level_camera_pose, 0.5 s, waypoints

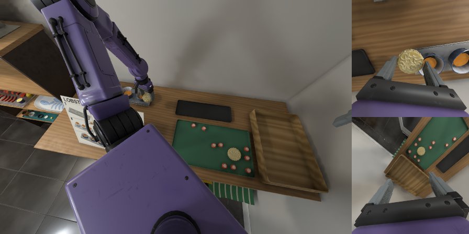R 419 239 89, 0 100 0, -66 0 75, 94. L -181 584 492, 1 100 -1, -86 1 50, 70. Base. Head 49 60. Camera 1517, 0 87 50, 100 0 0
R605560272500600500434500575094 L455646373501600499414501550070 B500500500 E500500

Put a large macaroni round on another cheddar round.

L423646389500600500414500550065 E499500
